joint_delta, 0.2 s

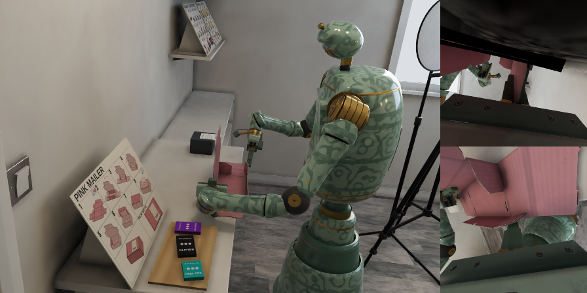R joints 17 31 -27 115 92 -98 65, 380 -111 847, 4 61 -79, 7 -79 -61, 0. L joints 27 22 -16 68 134 -93 114, 489 128 850, 9 -98 -19, 100 9 -1, 3. Torso joints 337. Base. Camera 269 1468 1551, 14 -92 -37, -98 -18 7

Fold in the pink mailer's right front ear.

R585475448449500454550501 L503501497496497496499497 B500500500
